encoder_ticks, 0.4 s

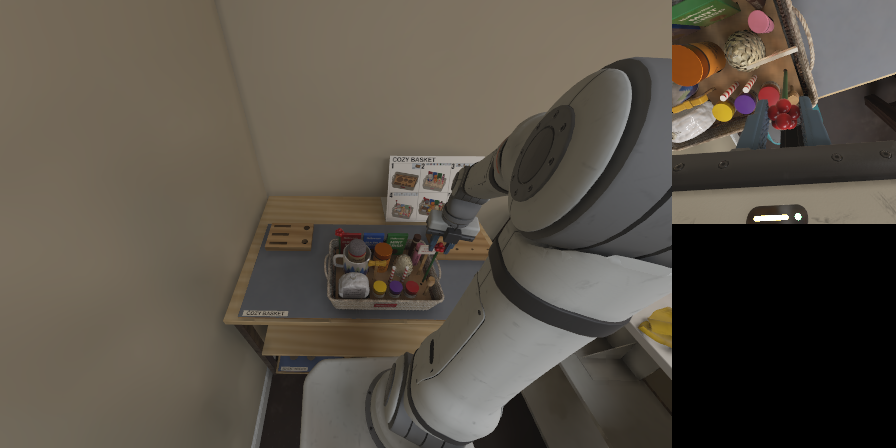R joints 25 2 127 1 47 -8, 402 -158 254, 6 -2 -100, -30 -95 0, 30. Torso joints 553. Base. Camera 5 147 748, 71 -2 -70, -3 -100 0
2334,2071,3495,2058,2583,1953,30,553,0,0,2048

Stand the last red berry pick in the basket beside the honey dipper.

2334,2083,3509,2058,2558,1952,0,553,0,0,2048
